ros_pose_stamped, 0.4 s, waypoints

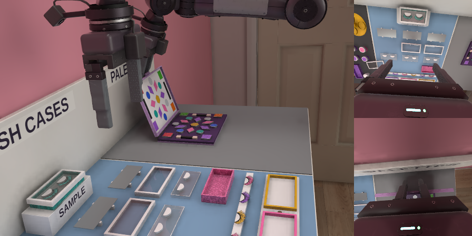R 607 -214 150, 34 0 -94, 0 -100 0, 29. L 470 201 208, 0 0 -100, 0 -100 0, 110. Base. Camera 212 715 391, 29 -89 -35, -96 -29 -7
right_pose: {position: {x: 0.6074, y: -0.2135, z: 0.1495}, orientation: {x: 0.985, y: 0.001, z: 0.173, w: 0.001}}
right_gripper: {position: 0.0292}
left_pose: {position: {x: 0.4701, y: 0.2011, z: 0.2078}, orientation: {x: 1.000, y: 0.000, z: -0.002, w: 0.001}}
left_gripper: {position: 0.1100}
base: {forward: 0.0000, left: 0.0000, turn_left: 0.000}

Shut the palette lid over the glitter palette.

right_pose: {position: {x: 0.5513, y: -0.2128, z: 0.1563}, orientation: {x: 0.985, y: 0.002, z: 0.173, w: 0.000}}
left_pose: {position: {x: 0.4691, y: 0.2014, z: 0.2084}, orientation: {x: 1.000, y: 0.000, z: -0.001, w: 0.000}}
base: {forward: -0.0001, left: -0.0001, turn_left: 0.000}
